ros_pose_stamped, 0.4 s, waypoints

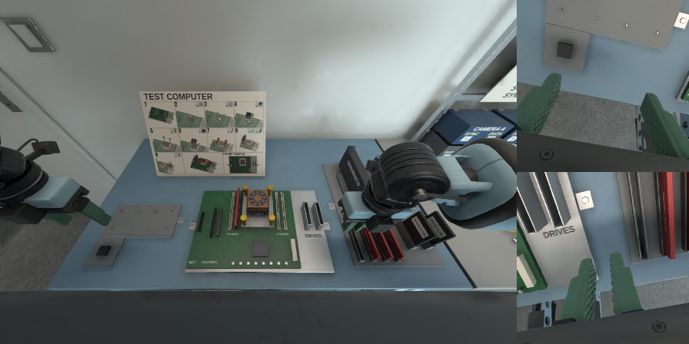R 350 -230 116, 1 0 -100, 0 -100 0, 16. L 339 375 177, 0 -1 -100, -1 -100 1, 78. Base. Head 0 50. Camera 180 0 526, 64 0 -77, 0 -100 0
right_pose: {position: {x: 0.3496, y: -0.2296, z: 0.1163}, orientation: {x: -1.000, y: -0.001, z: -0.003, w: 0.002}}
right_gripper: {position: 0.0156}
left_pose: {position: {x: 0.3394, y: 0.3750, z: 0.1770}, orientation: {x: 1.000, y: -0.003, z: 0.000, w: 0.003}}
left_gripper: {position: 0.0779}
base: {forward: 0.0000, left: 0.0000, turn_left: 0.000}
head: {pan: 0.000, tilt: 0.874}

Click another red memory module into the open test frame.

right_pose: {position: {x: 0.3275, y: -0.2957, z: 0.1106}, orientation: {x: -1.000, y: -0.001, z: 0.004, w: 0.001}}
left_pose: {position: {x: 0.3393, y: 0.3750, z: 0.1772}, orientation: {x: 1.000, y: -0.001, z: 0.003, w: 0.001}}
left_gripper: {position: 0.0789}
base: {forward: -0.0002, left: 0.0001, turn_left: 0.001}
head: {pan: 0.002, tilt: 0.874}
